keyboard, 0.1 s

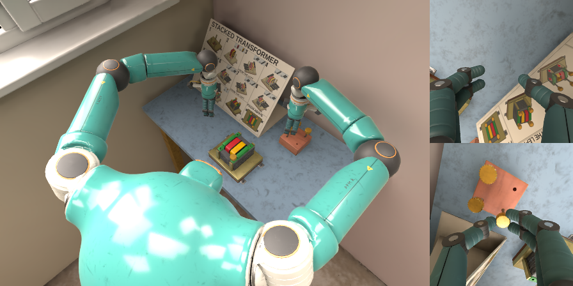R 231 812 581, -1 100 -1, -30 -1 -95, 15, tips 0 -16 146, 12 15 147, -12 17 147. L -61 840 710, 0 100 0, 20 1 98, 49, tips 0 34 146, 12 -32 147, -12 -32 147. Base. Camera 916, -5 84 54, 100 6 0

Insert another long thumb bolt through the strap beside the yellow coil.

R> r12 x14
